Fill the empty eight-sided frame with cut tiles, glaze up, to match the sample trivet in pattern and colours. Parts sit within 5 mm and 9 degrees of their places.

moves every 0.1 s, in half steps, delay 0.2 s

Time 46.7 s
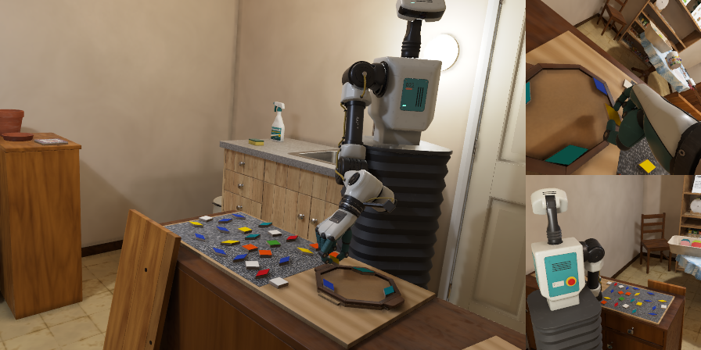C513 R558613504499600500422500438010t518529606i518564608m507545563r490542556l478542551e585569600

R523514489498496499500
R513512497
R504506500
R502502501
hold
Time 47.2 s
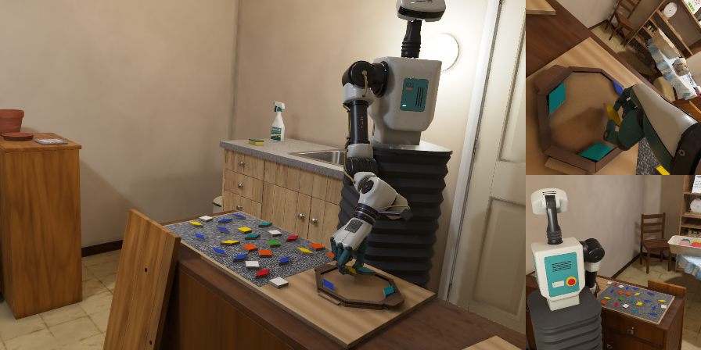C513 R564616501500600500424500434010t518529606i518564608m507545563r490542556l478542551e589568598

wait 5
R501496503
hold
R501498503
hold
hold
hold
R501498503500496500500
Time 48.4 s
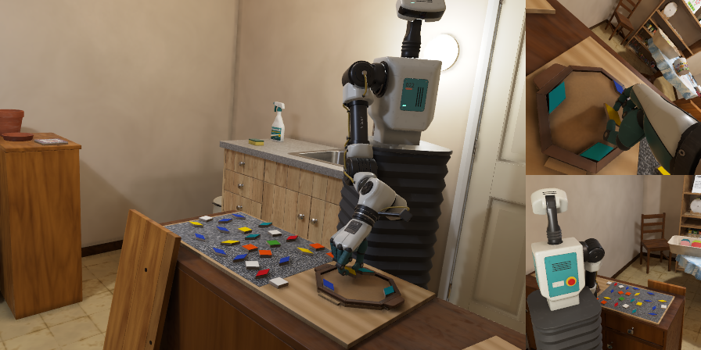C513 R564617501500600500424500435010t518529606i518564608m507545563r490542556l478542551e589568598

R501502503500492500500
R501508503
R502512501
R502510501
hold
hold
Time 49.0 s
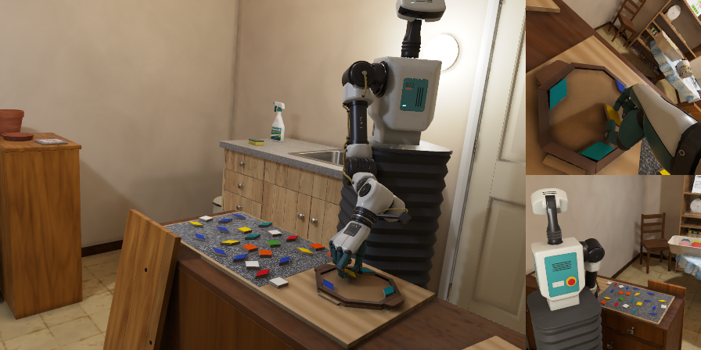C513 R564619501500600500427500432010t518529606i518564608m507545563r490542556l478542551e588568598

hold
Rt500502499i501496498
R502498501t501500500i500499500
Rt500498500i500502500
R502496501t499495500i499504500
R502486501t498493501i499507499m500499503r500499502l500499501
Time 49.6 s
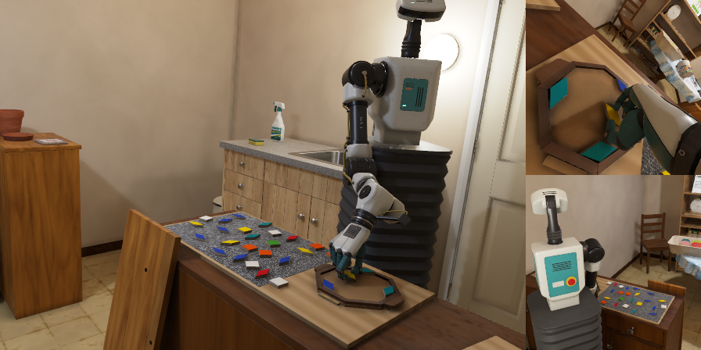C513 R564620501500600500427500432011t519528607i518565609m507545563r490542556l478542551e588568598

R501478503t499496500m500499506r500497503l501497503
R495468506m500500507r500499506l500499504
R485464513500502500500i500501500m500500506r500499504l500499503
R459474524500506500500i500499500m500500505r500500503l501499506
R434488539500510500500i500499500m500500504r500500502
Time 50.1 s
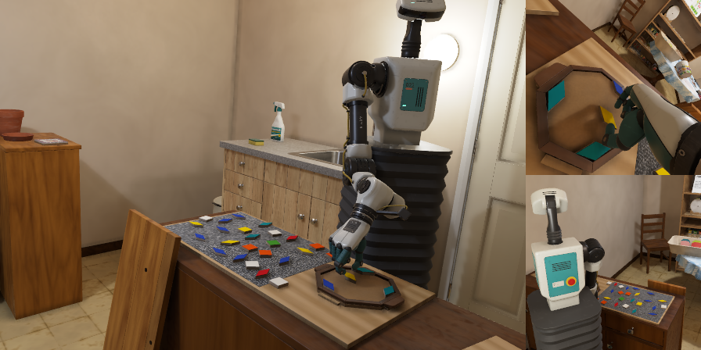C513 R562614502500600500426500432020t517523607i517572608m507544570r490540561l478540554e587568599

R406494554500512500500r500500502
R387496565500514500500r500500502
R382496566500514500500r500500502
R379496567502516501500r500500502
R379496567502516501500
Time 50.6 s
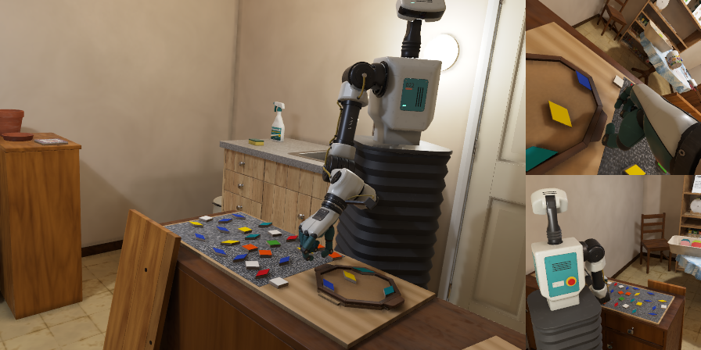C513 R537613516500600499419500441020t517523607i517571608m507544574r490540564l479539559e567569611

R382496566500516500500
R381496568500516500500
R379496567500516500500
R380496566500516500500
R380496566502516501500
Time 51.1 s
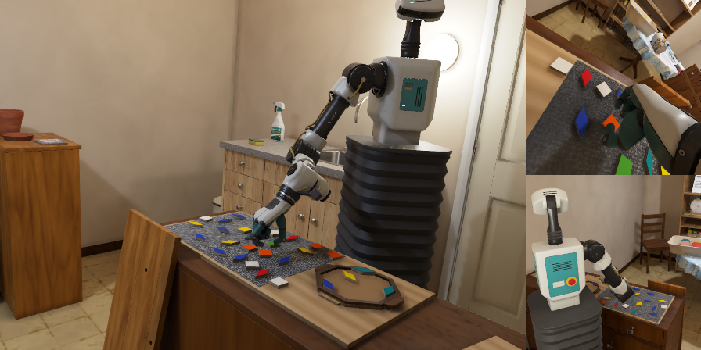C513 R506613533500600500412500453019t517523607i517571608m507544574r490540566l479539559e537558626

R380496566502516501500
R383496565499516502500
R391496562499514502500
R403498557500512500500
R420504545500510500500
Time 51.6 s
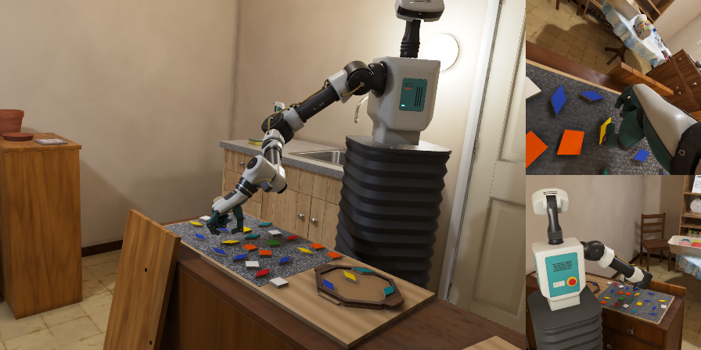C513 R475613550500600500406500466019t517523607i517571608m507544574r490540566l479539559e517536634

R439512532502508501500
R462520522501506503500
R480526513
R495522506
R502512501500500500500
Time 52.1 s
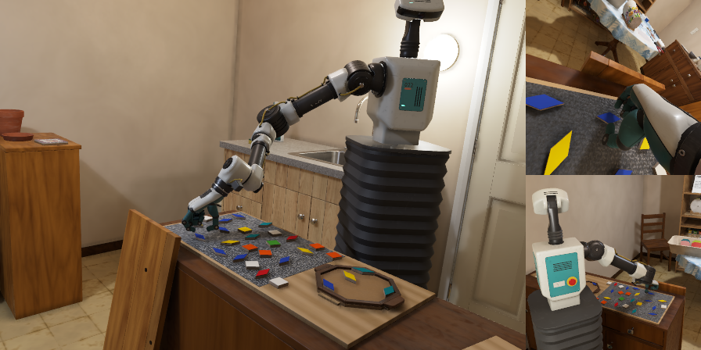C513 R460618559500600500404500472020t517523607i517571608m507544574r490540566l479539559e516535633

R503504499
hold
hold
hold
R504506502t500505500i500495500
R504512502500502500500
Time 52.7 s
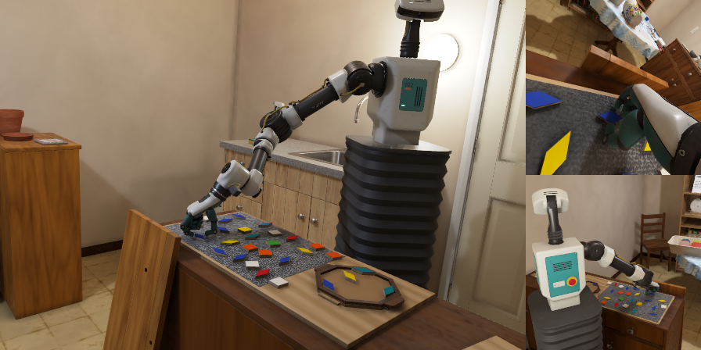C513 R460620559500600500404500472020t517523607i517571608m507544574r490540566l479539559e518538633

R504508502i501495500
Rt500502500i501495500
Ri501495500
Rt500498500i500499500
Rt500501499i500499499m500500499r500500499
